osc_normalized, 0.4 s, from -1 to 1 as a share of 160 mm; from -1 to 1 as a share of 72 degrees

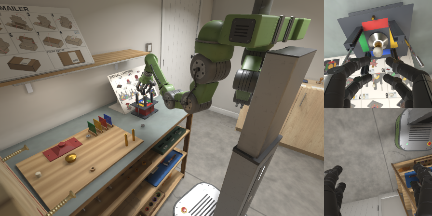R 164 -463 90, 0 0 -100, 0 100 0, 126, tips 18 -74 147, 18 74 147, -18 74 147, -18 -74 147. L 645 122 171, 37 2 -93, -6 100 0, 26, tips 18 21 147, 18 -22 147, -18 -19 146, -18 19 146. Base. Camera -272 745 635, 66 -58 -48, -65 -76 3

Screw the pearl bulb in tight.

[0.000, -0.002, -0.001, 0.000, 0.000, 0.000, -1.00, 0.000, 0.000, 0.000, 0.000, 0.000, 0.000, 0.000, 0.000, 0.000, 0.000, 0.000, 0.000, -0.029, 0.052, -0.039, 0.005, 0.002, 0.557, 0.59, 0.000, 0.000, 0.000, 0.000, 0.000, 0.000, 0.000, -0.007, -0.001, 0.000, 0.006, 0.002, 0.000, 0.000, 0.000]
